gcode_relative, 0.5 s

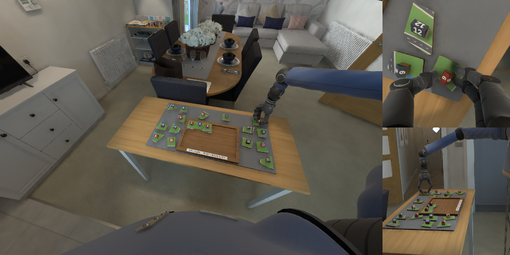R 781 -531 45, 0 1 -100, 100 6 0, 34, tips 0 -29 176, 15 28 178, -15 27 178. Base. Camera 134 -10 760, 64 -1 -77, -2 -100 -1

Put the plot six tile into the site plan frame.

G91 G1 X0.3 Y0.1 Z-1.0 A0.0 B0.0 C0.0 S17.3
M100 (thumb) 0.0 7.8 0.0
M100 (index) 0.0 -8.9 -0.1
M100 (middle) 0.0 -9.8 -0.4
